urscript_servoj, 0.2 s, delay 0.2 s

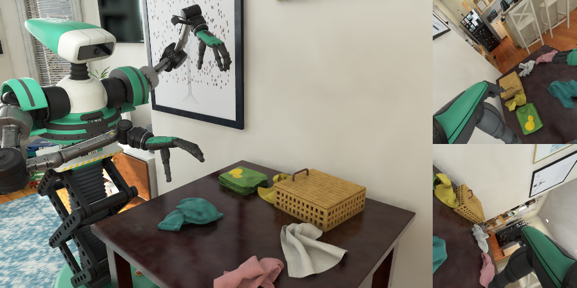R joints 73 33 -76 118 6 -63 42, 555 39 958, 65 -1 -76, 58 65 49, 96, tips 15 -12 123, 21 106 124, 4 106 125, -13 107 122, -28 104 102. L joints 33 111 19 112 111 -86 27, 394 348 1224, 0 0 -100, -100 0 0, 96, tips 15 12 123, 21 -106 124, 4 -106 125, -13 -107 122, -28 -104 102. Torso joints 210. Camera 1264 -603 1352, -63 71 -32, 75 66 -3
servoj([1.2693, 0.5689, -1.3234, 2.0552, 0.0989, -1.0923, 0.7314]) # right
rq_move(0) # right
set_thumb([0.015, -0.012, 0.123]) # right
set_index([0.021, 0.106, 0.124]) # right
set_middle([0.004, 0.106, 0.125]) # right
set_ring([-0.013, 0.107, 0.122]) # right
set_little([-0.028, 0.104, 0.102]) # right
servoj([0.5699, 1.9454, 0.3288, 1.9577, 1.9315, -1.4939, 0.4756]) # left
rq_move(0) # left
set_thumb([0.015, 0.012, 0.123]) # left
set_index([0.021, -0.106, 0.124]) # left
set_middle([0.004, -0.106, 0.125]) # left
set_ring([-0.013, -0.107, 0.122]) # left
set_little([-0.028, -0.104, 0.102]) # left
set_torso([0.210])

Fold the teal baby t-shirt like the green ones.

servoj([1.2763, 0.5776, -1.3111, 2.0733, 0.4414, -1.3843, 1.0275]) # right
servoj([0.5706, 1.9454, 0.3292, 1.9572, 1.9319, -1.4947, 0.4753]) # left
